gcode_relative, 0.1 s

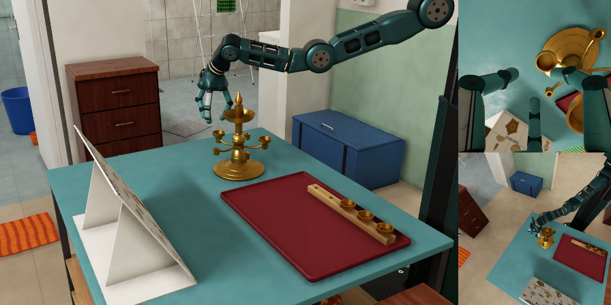R 716 -104 174, 6 4 -100, -67 75 -1, 52, tips 0 -34 152, 30 17 152, -30 17 152. Base. Camera 809 1338 677, -9 -91 -40, -99 11 -1

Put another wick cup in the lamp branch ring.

G91 G1 X7.7 Y11.7 Z11.9 A0.8 B-1.2 C-4.8 S52.0
